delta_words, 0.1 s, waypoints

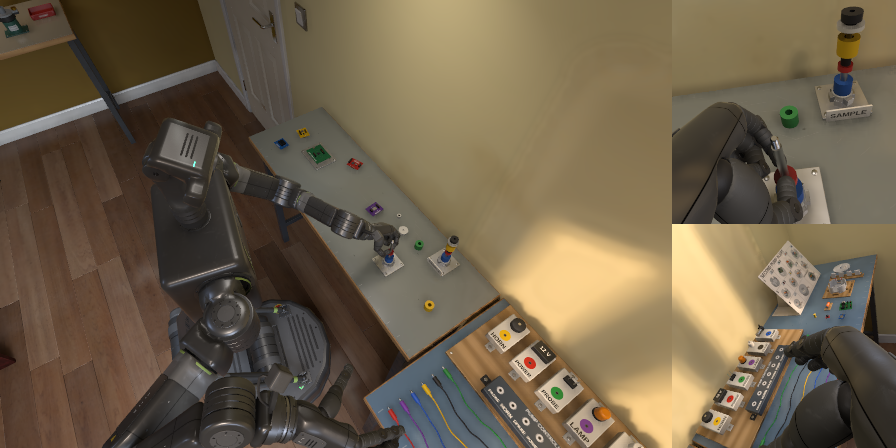R 51 642 94, 65 54 54, 62 4 -78, 96, tips 15 -12 123, 21 106 124, 4 106 125, -13 107 122, -28 104 102. L 170 1034 592, 34 88 -32, -70 1 -72, 2, tips 18 -34 106, 18 -59 108, 6 -44 74, -10 -40 66, -21 -39 59. Base. Camera 1962, -1 83 56, 100 1 0

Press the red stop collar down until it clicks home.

R away 1 tipaway 0 L right 0 close 2t500498498i500503499m499500500r500500499l501500500 B500500500
